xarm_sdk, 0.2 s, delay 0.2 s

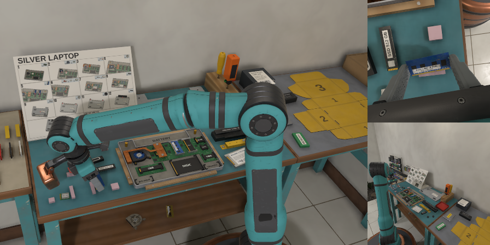R 428 445 37, -5 -37 -93, -100 5 3, 66. Camera -431 733 994, 65 -45 -62, -50 -86 11
arm.set_servo_cartesian([427.6, 445.4, 37.3, 178.0, -21.8, -92.4])
arm.set_gripper_position(514)

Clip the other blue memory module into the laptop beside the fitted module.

arm.set_servo_cartesian([485.9, 366.5, 38.8, 178.9, -11.1, -92.8])
arm.set_gripper_position(402)
